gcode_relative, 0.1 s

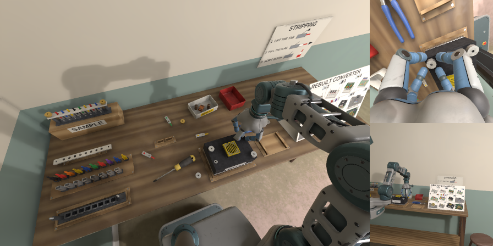R 315 432 107, 0 -1 -100, -93 -38 0, 36, tips 0 -27 157, 28 0 157, 0 28 157, -28 0 158. Base. Head 70 58. Camera -36 228 697, 18 50 -85, 94 -34 0

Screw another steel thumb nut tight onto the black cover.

G91 G1 X0.3 Y0.0 Z0.3 A-0.2 B0.0 C6.8 S36.7
